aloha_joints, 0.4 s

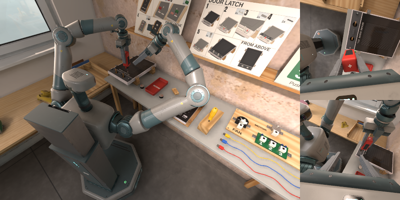R joints 152 55 -101 98 -21 85 -31, 395 -190 1213, 0 71 -71, 100 0 0, 80. L joints 151 2 -121 72 -26 93 -37, 505 -38 1116, 0 0 -100, 100 -2 0, 42. Torso joints 445. Base. Camera -307 -513 1654, 65 23 -72, 33 -94 0
[2.634, 0.033, -2.104, 1.258, -0.453, 1.628, -0.647, 0.33, 2.645, 0.957, -1.767, 1.705, -0.364, 1.477, -0.546, 0.62, 0.445, 0.000, 0.000, 0.000]

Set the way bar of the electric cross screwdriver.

[2.625, 0.044, -2.106, 1.310, -0.465, 1.584, -0.630, 0.25, 2.645, 0.958, -1.767, 1.705, -0.365, 1.477, -0.546, 0.62, 0.445, 0.000, 0.000, 0.000]
